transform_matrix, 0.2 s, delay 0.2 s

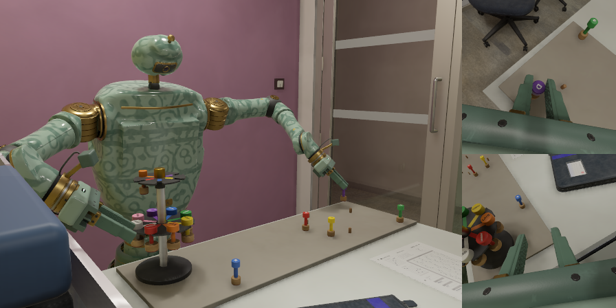R 657 -316 192, 27 76 -60, 94 -34 0, 36. L 460 567 94, 60 39 -70, 55 -84 0, 19. Base. Camera 1327 -560 458, -80 58 -18, 59 81 -1
right matrix: 0.205 0.942 0.267 0.657 0.562 -0.336 0.756 -0.316 0.801 -0.004 -0.598 0.192; gripper: 0.036
left matrix: 0.584 0.546 0.601 0.460 0.382 -0.838 0.390 0.567 0.716 0.002 -0.698 0.094; gripper: 0.019
base: 0.000 0.000 0.000

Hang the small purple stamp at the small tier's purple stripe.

right matrix: 0.205 0.942 0.267 0.657 0.562 -0.336 0.756 -0.316 0.801 -0.005 -0.598 0.192
left matrix: 0.669 0.290 0.684 0.480 0.201 -0.957 0.208 0.467 0.715 -0.002 -0.699 0.121; gripper: 0.016
